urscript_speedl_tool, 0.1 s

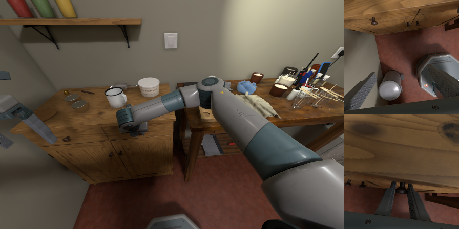R -190 544 438, -5 90 44, 99 0 12, 28. L -478 325 228, 0 100 0, 99 0 12, 128. Base. Head -7 41. Camera 591, 0 66 75, 100 0 0

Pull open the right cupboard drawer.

speedl(in_tool([-0.054, -0.001, -0.026, 0.00, 0.00, 0.00]), a=5) # right
rq_move(219) # right
speedl(in_tool([0.000, 0.000, 0.000, 0.00, 0.00, 0.00]), a=5) # left
rq_move(0) # left
set_base([0.000, 0.000, 0.00])
set_head([0.00, 0.00])
